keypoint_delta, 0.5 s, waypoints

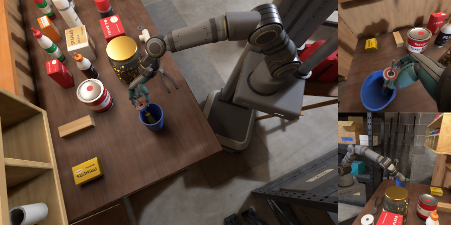R -128 598 265, 16 67 -73, -93 35 12, 23, tips 12 14 105, 13 63 105, 5 38 53. Camera 743, -4 93 36, 100 4 0

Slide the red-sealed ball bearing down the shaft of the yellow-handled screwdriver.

R500500500505498500496501501t500496500i500504500m500500501
